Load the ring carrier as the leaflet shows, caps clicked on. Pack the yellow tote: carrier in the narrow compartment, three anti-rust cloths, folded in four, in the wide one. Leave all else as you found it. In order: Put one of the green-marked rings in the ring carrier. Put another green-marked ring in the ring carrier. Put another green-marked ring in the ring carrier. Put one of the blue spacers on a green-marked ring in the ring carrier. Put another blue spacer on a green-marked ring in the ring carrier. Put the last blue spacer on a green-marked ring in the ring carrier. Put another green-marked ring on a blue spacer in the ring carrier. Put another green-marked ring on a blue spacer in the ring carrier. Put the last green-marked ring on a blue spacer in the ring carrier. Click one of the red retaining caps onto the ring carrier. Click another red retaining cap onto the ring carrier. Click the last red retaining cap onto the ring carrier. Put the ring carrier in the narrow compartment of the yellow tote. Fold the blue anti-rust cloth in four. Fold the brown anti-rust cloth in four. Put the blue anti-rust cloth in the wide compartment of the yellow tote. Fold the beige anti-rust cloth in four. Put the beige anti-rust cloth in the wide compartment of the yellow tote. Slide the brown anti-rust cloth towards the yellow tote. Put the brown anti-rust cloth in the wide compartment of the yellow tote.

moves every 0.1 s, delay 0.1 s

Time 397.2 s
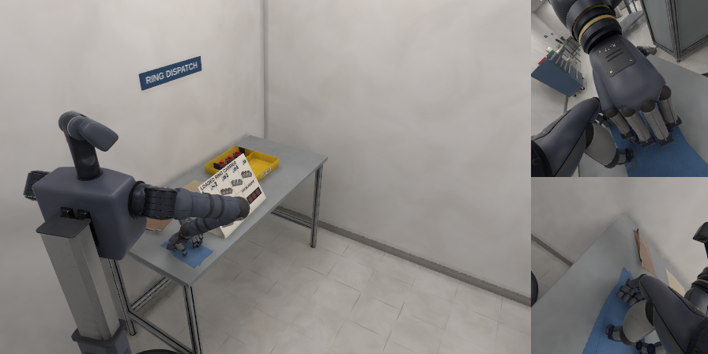C531 R398813587508599511421500561051t515514624i521580625m504580625r488580622l472583609e475718545 L408812603498600497421500561052t515487625i521420625m504419626r487419622l473417609e330732585

hold
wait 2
Ri501500501
L500501500
R500502500 L500502500
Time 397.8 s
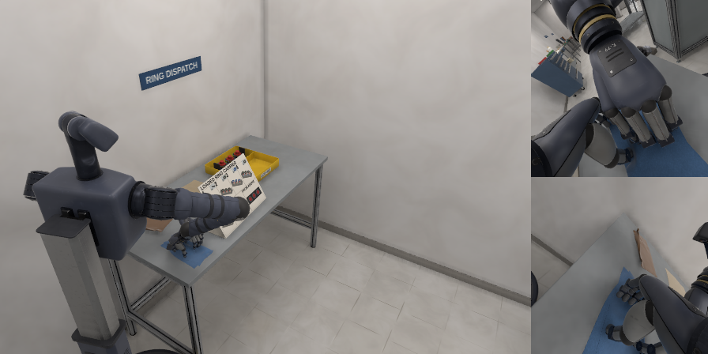C531 R398813587508599511421500561051t515514624i521580625m504580625r488580622l472583609e475718545 L408813602498600497420500561052t515487625i521420625m504419626r487419622l473417609e331732585

R500503500 L500503500
L499503500
R500504499 L499503500
Ri500502500
